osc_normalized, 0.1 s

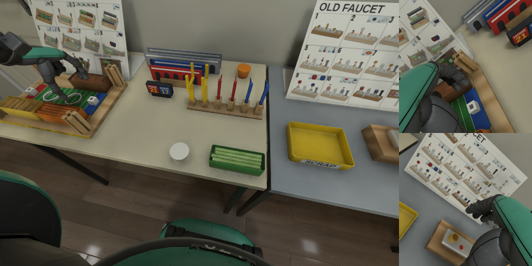R 402 -412 284, 0 0 -100, 100 2 0, 96, tips 15 -12 123, 21 106 124, 4 106 125, -13 107 122, -28 104 102. L 426 472 158, 0 0 -100, -100 -1 0, 75, tips 15 -2 125, 24 -92 126, 6 -92 126, -10 -40 66, -22 -39 59. Base. Head 13 48. Camera 139 18 461, 54 15 -83, 22 -97 -3

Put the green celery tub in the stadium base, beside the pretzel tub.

[0.000, 0.000, 0.000, 0.000, 0.000, 0.000, -1.00, 0.000, 0.000, 0.000, 0.000, 0.000, 0.000, 0.000, 0.000, 0.000, 0.000, 0.000, 0.000, 0.000, 0.000, 0.000, 0.016, -0.147, 0.002, 0.000, 0.000, 0.000, -0.57, 0.000, 0.000, 0.000, 0.000, 0.000, 0.000, 0.000, 0.000, 0.000, 0.000, 0.000, 0.000, 0.000, 0.000, 0.000, 0.000, 0.000, 0.000, 0.000, 0.000]
